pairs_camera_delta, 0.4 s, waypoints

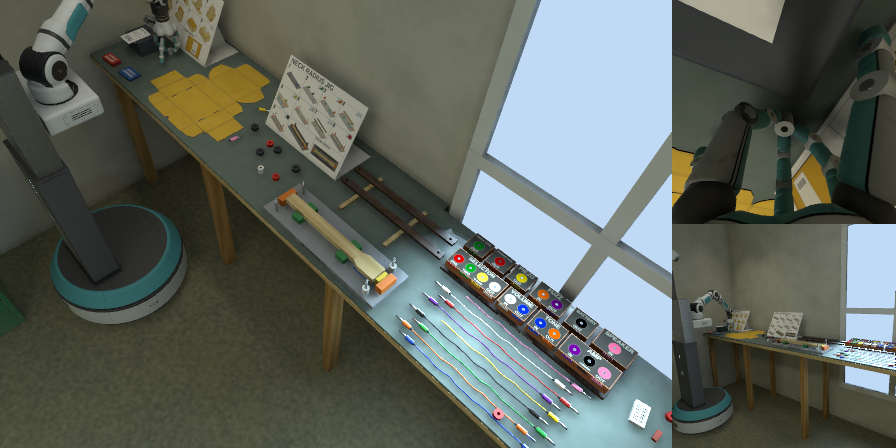R -766 -808 2424, -3 62 78, 98 -13 14, 20, tips 0 -18 146, 105 -34 135, 11 15 146, -10 14 146, -105 -34 136. Base. Camera 1446, 3 -62 -78

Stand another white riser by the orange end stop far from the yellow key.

position x=-1 y=-32 z=-44 rotation rx=-0.2 ry=+3.8 rz=+4.7 grip=-15 thumb thumb_x=+0 thumb_y=+3 thumb_z=-1 index index_x=-6 index_y=+2 index_z=+4 middle middle_x=-2 middle_y=-3 middle_z=-2 ring ring_x=+1 ring_y=-2 ring_z=-1 little little_x=+4 little_y=+1 little_z=+3 | base forward=+0 left=+0 turn_left=+0.0
